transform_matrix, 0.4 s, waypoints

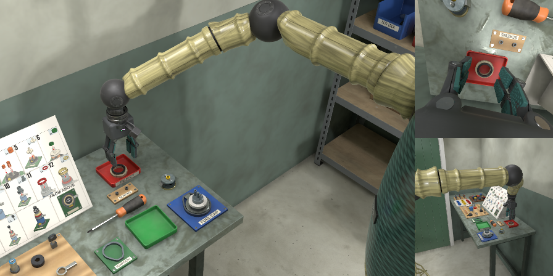R 895 -367 92, -1 1 -100, 67 74 0, 59. Camera 411 780 1201, 14 -75 -64, -98 -22 4
matrix: -0.743 0.669 -0.014 0.895 0.669 0.743 0.007 -0.367 0.015 -0.004 -1.000 0.092; gripper: 0.059

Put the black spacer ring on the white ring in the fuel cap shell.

matrix: -0.813 0.582 -0.009 0.913 0.582 0.813 0.001 -0.373 0.008 -0.005 -1.000 0.064
